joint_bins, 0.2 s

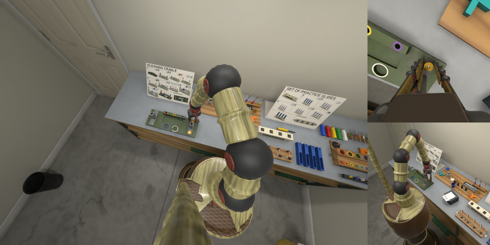R joints -32 29 41 91 0 18 -2, 462 269 51, 0 0 -100, 56 -83 0, 32. Torso joints 409. Base. Camera 34 214 1016, 37 12 -92, 31 -95 0

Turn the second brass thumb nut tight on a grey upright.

128 128 128 128 128 128 127 33 128 128 128 128
